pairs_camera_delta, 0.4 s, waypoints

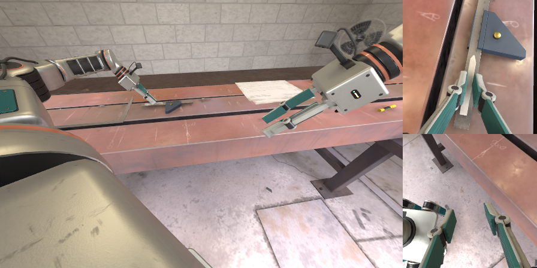R 183 -28 355, -57 46 68, 32 -64 70, 52. L -281 -193 776, 56 55 62, 15 67 -73, 11. Camera 1263, 0 -74 -67

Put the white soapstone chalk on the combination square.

R: position x=+0 y=+1 z=+0 rotation rx=+0.1 ry=+0.1 rz=-0.1 | L: position x=+0 y=+0 z=+0 grip=+23
